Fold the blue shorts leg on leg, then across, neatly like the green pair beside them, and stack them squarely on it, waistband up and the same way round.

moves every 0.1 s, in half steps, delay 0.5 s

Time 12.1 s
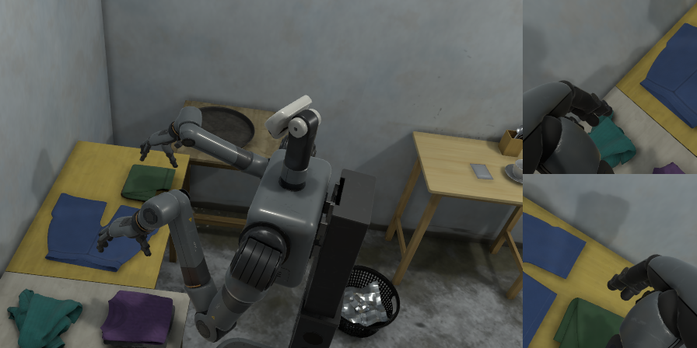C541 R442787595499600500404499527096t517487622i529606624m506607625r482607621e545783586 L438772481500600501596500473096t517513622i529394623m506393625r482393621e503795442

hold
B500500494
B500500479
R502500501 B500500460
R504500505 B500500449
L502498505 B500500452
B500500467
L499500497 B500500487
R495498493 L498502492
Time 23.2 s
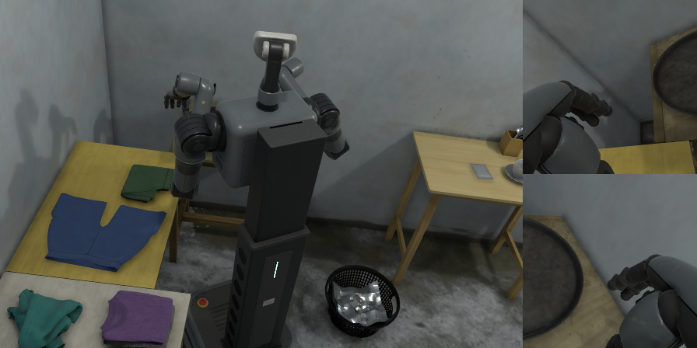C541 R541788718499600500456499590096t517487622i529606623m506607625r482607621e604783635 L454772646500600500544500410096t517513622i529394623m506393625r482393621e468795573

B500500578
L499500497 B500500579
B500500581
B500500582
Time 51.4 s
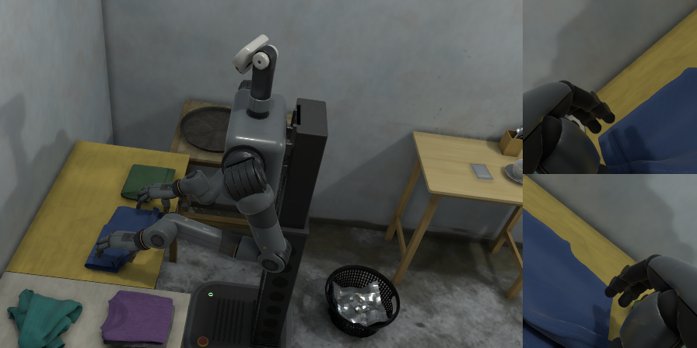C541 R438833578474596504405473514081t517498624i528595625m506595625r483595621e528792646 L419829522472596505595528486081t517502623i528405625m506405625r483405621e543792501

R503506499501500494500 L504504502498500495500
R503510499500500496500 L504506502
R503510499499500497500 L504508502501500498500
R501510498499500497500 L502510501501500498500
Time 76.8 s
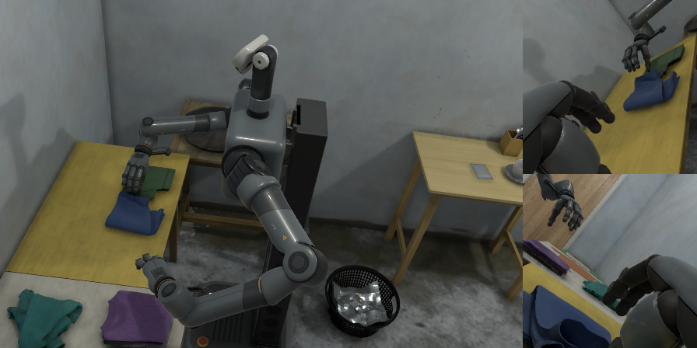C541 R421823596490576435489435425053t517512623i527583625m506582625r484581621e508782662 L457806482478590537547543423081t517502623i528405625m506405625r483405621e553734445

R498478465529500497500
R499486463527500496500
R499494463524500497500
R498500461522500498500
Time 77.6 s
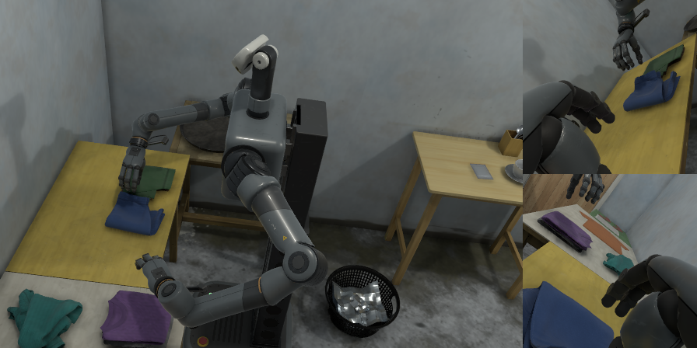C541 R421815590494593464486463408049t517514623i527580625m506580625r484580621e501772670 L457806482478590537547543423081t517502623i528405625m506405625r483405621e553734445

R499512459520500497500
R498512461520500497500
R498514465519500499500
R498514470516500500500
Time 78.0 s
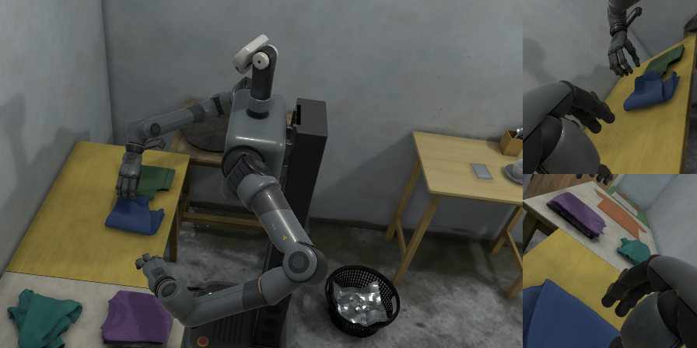C541 R421815580497598482486482403049t517514623i527580625m506580625r484580621e493772667 L457806482478590536547543423081t517502623i528405625m506405625r483405621e553734445

R498514474512500499500
R499516477507500499500
R500518479505500498500
R500520484505500498500
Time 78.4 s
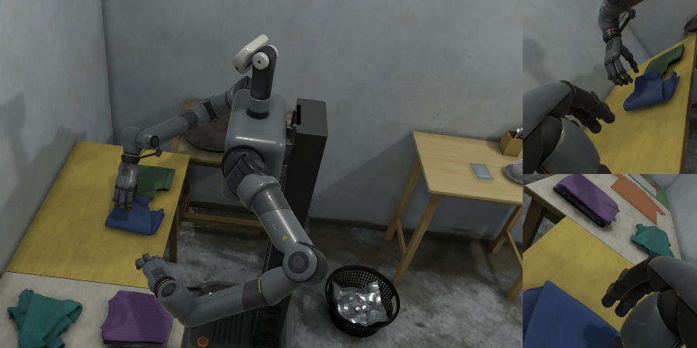C541 R420818572500600498485498401049t517514623i527580625m506580625r484580621e484774660 L457806482478590536547543423081t517502623i528405625m506405625r483405621e553734445

R499518486504500500500
R500518487
R499514490502500501500
R499512493503500499500
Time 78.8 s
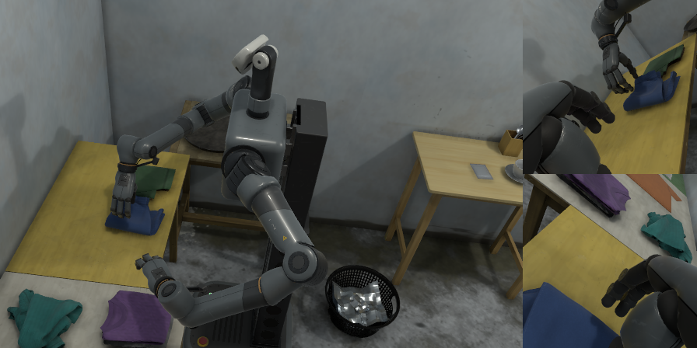C541 R420822566501600507485507401049t517514623i527580625m506580625r484580621e478775654 L457806482478590536548543423081t517502623i528405625m506405625r483405621e553734445

hold
hold
hold
R500504500
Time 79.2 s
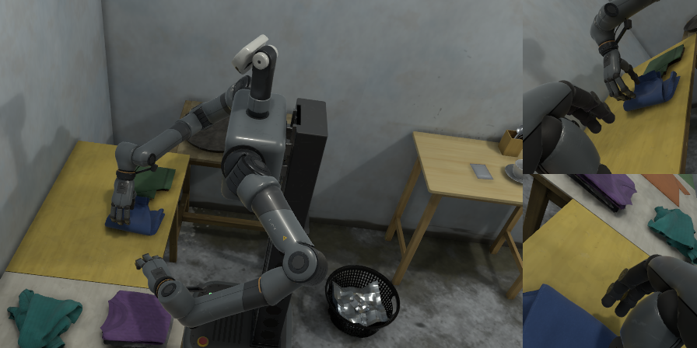C541 R420826562502599511485511402049t517514623i527580625m506580625r484580621e476776650 L457806482478590537547543423081t517502623i528405625m506405625r483405621e553734445

R500510500
R500514500
R500516500
R502520501
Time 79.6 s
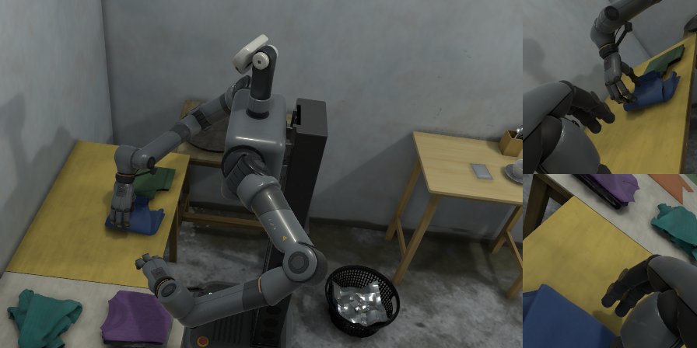C541 R420827561502599512486512402049t517514623i527580625m506580625r484580621e476776649 L457806482478590537547543423081t517502623i528405625m506405625r483405621e553734445

R502522501
R500524500
R500522500
R500520500
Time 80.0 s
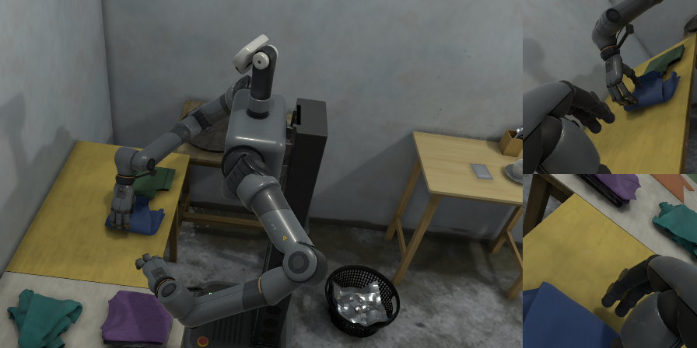C541 R420830561502599512485512402049t517514623i527580625m506580625r484580621e476777648 L457806482478590537547543423081t517502623i528405625m506405625r483405621e553734445

R500518500
R500514500
R500510500
R500506500
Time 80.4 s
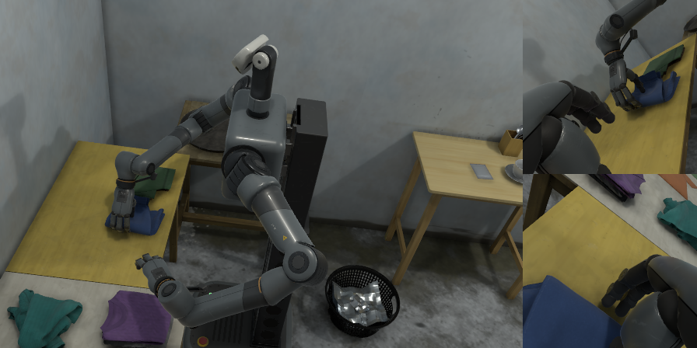C541 R420835561502599512485512402049t517514623i527580625m506580625r484580621e477778648 L457806482478590537547543423081t517502623i528405625m506405625r483405621e553734445

Rt500499500
hold
hold
R501502503497500501500t500505500i500495500m500495500r500495500
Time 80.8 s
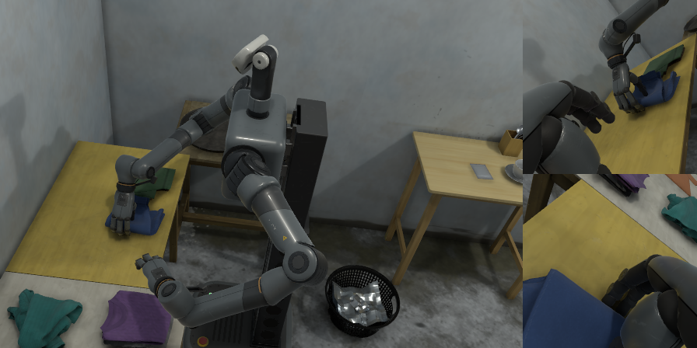C541 R420838561502599512485512402049t517514623i527580625m506580625r484580621e477779647 L457806482478590537547543423081t517502623i528405625m506405625r483405621e553734445

R500506504495500502500
R500504504t500505500i499495500m500495500r500495500
R502504505i499494500m500495500r500495500
R502504505t500504500i499494500m500495500r500495500
R502504505t500504500i499494500m500495500r500495500
R501504507t500504500i499494500m500495500r500495500
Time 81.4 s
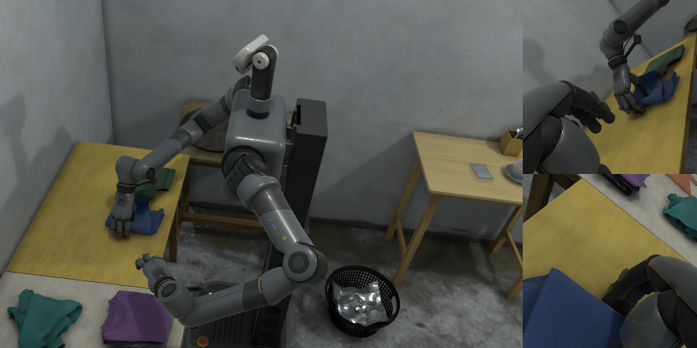C541 R420839562502599511485511402048t517515623i526579625m506579625r485579621e478779647 L457806482478590537547543423081t517502623i528405625m506405625r483405621e553734445

R501504507t500504500i499493500m500495500r500495500
R501506507t500504500i499493500m500495500r500494500
R500506509t500505500i499493499m500495500r501494500
R500506509t500505500i499493499m500495500r501494500
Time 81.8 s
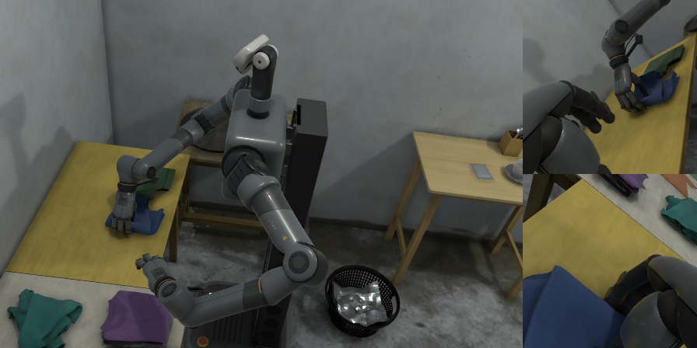C541 R420839562501600510485510402037t517518623i526572625m506572625r485572621e479779648 L457806482478590537547543423081t517502623i528405625m506405625r483405621e553734445

R502506508t500505500i499493500m500494500r501494500
R502506508t500505500m500494500r501494500
R500506509t500506500i499493500m500494500r501494499
R500508509t500507500i499491499m500494499r501493499
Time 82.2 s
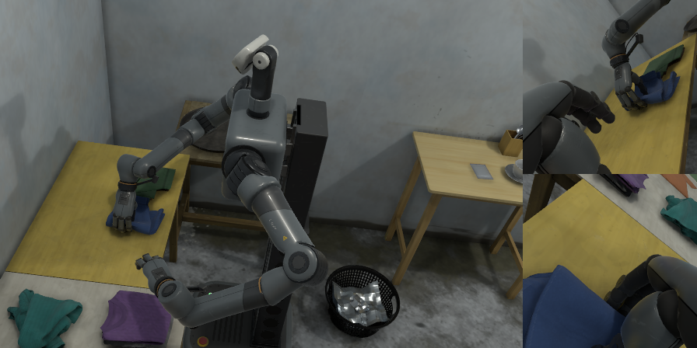C541 R420839563501600510485510402028t517521623i525565625m506567625r486566621e479779649 L457806482478590537547543423081t517502623i528405625m506405625r483405621e553734445

R501508510t500502499m500493499r501494499
Rt500502499i500496498m500493499r501494500
Rm500494499r501494500
Rm500494500r501494500
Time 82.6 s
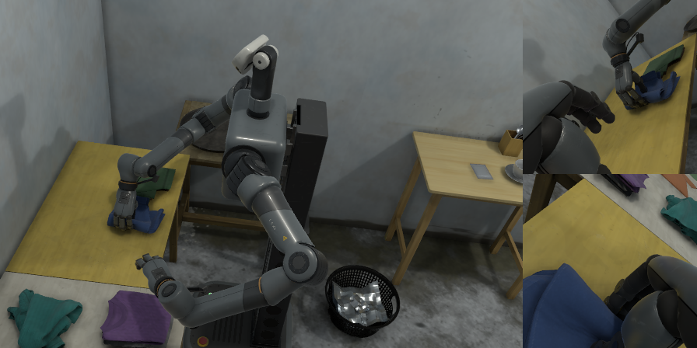C541 R420839564501600510485510402020t517524624i525560626m506561625r486560622e480779649 L457806482478590537547543423081t517502623i528405625m506405625r483405621e553734445

Rt501506499i500497499m500499499
Rt502515497i499491497m500497497
Rt502525494i499486495m500494496r500498499
Rt503531490i499483493m500492496
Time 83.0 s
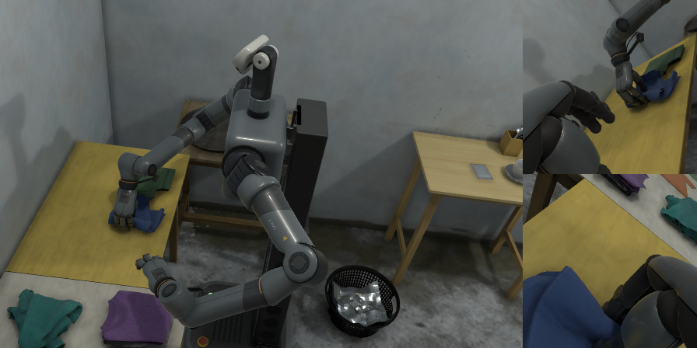C541 R420839565501600509485509402015t516524624i524555626m506555625r487554621e480778650 L457806482478590537547543423081t517502623i528405625m506405625r483405621e553734445

hold
Rt504529490i499484493m500492496
Rt504529490m500491496
Ri499483493
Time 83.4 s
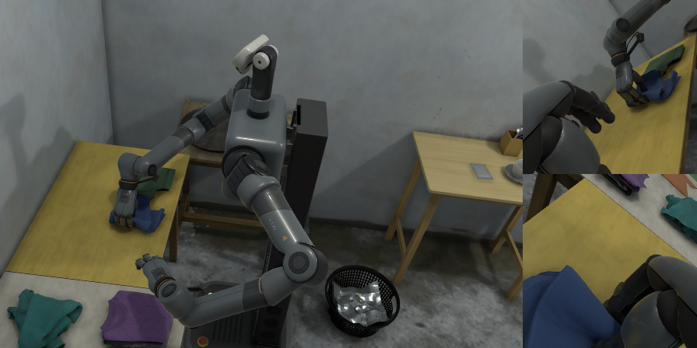C541 R420839565501600510485510402013t516524624i524553625m506553625r487549622e480778650 L457806482478590537547543423081t517502623i528405625m506405625r483405621e553734445

Rt504530490m500490496
Ri499482493
hold
R500506504t504531490m500489495
R502502505498500499500i499482492
R502496505t504532489m500489495
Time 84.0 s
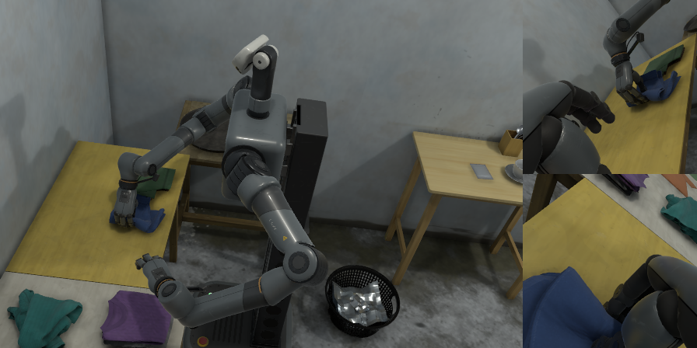C541 R420839565501600510485510402008t516527623i524552625m506552625r487549622e480778650 L457806482478590537547543423081t517502623i528405625m506405625r483405621e553734445

R501490507498500499500t504533489
R501484507497500501500
R501480507496500500500
R501478507496500500500
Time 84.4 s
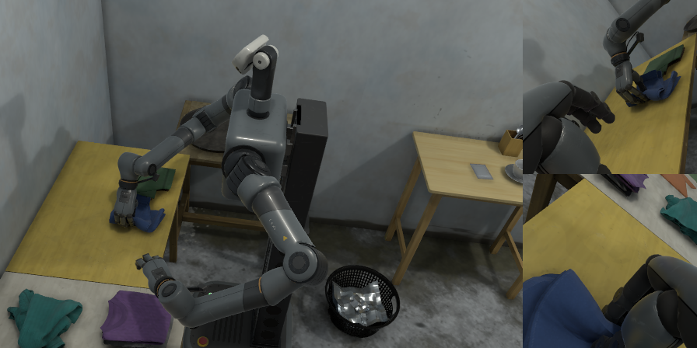C541 R420839565501600509485509402007t516527624i524550625m506551625r487549622e480778650 L457806482478590537547543423081t517502623i528405625m506405625r483405621e553734445

R501476510495500502500
R501476510495500502500
R501478510496500500500
R501482510496500500500
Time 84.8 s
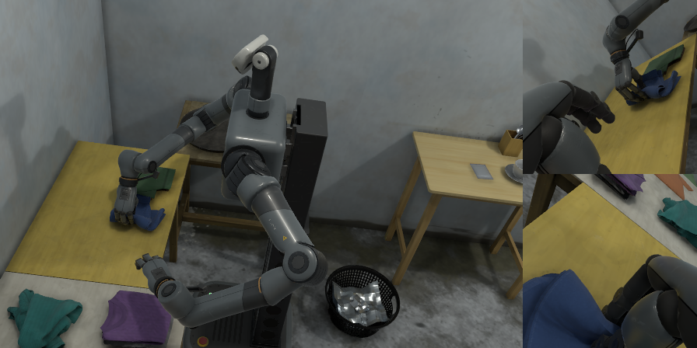C541 R420836566501600508485508401007t516527624i524550625m506551626r487549622e481778652 L457806482478590537547543423081t517502623i528405625m506405625r483405621e553734445

R502484508496500500500
R501486507496500500500
R501490507
R500494504
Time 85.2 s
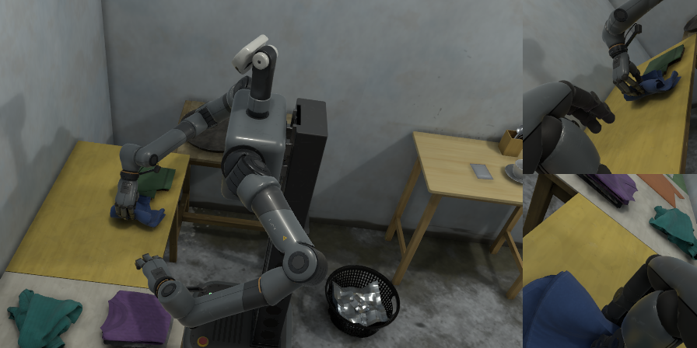C541 R421831568500600504485504401007t516527624i524550625m506551626r487549622e482776655 L457806482478590537547543423081t517502623i528405625m506405625r483405621e553734445

hold
R500498500
hold
hold
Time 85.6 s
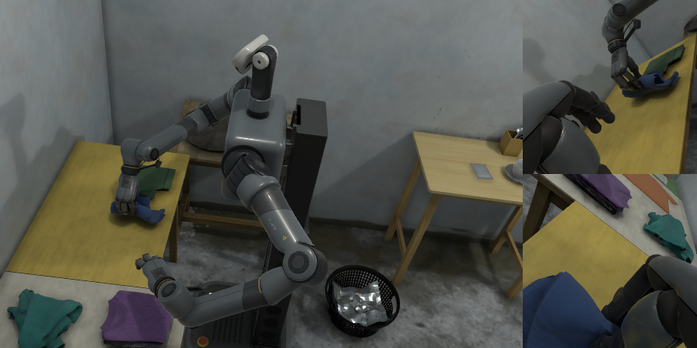C541 R421828570500600501485501401007t516527624i524550625m506551626r487549622e483775658 L457806482478590537547543423081t517502623i528405625m506405625r483405621e553734445

L500498500
R500494500e498490504 L500494500e500494500
R500482500e498478504 L500482500e500482500
R500468500e501466503 L500468500e500468500
R502456501e502460501 L500456500e502458501
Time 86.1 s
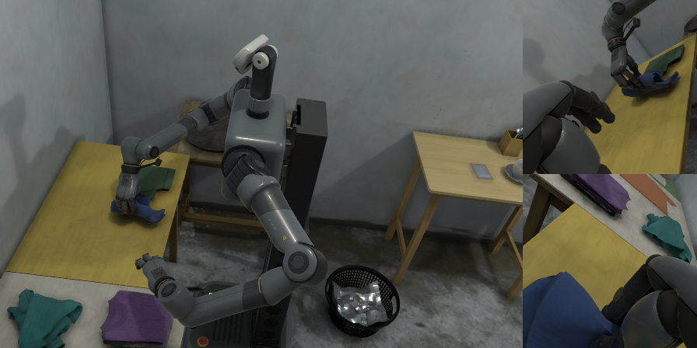C541 R421827570500600500485500401007t516527624i524550625m506551626r487549622e484775658 L457806482478590537547543423081t517502623i528405625m506405625r483405621e553734445

R502446501e501454503 L502446501e504452502
R500448500e499454502 L502448501e502452501
R500456500e499456502 L500456500e500456500
R500462500e502460501 L500462500e500460500
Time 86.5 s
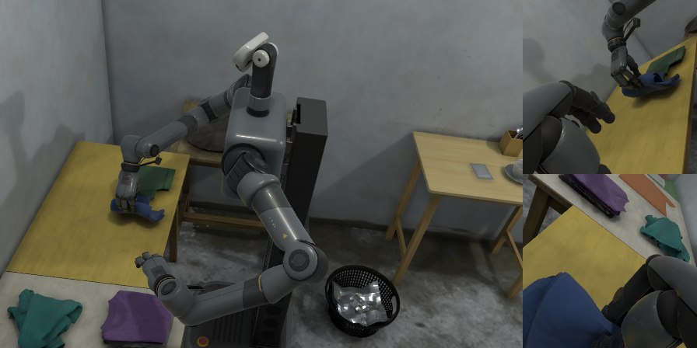C541 R421824570500600500485500401007t516527624i524550625m506551626r487549622e483773659 L456803482478590537548543423081t517502623i528405625m506405625r483405621e553732445

R500458500e502460501 L500460500e500460500
R500458500e500460500 L500460500e500460500
R500460500e500460500 L500460500e500460500
R500462500e500460500 L501462498e500460500
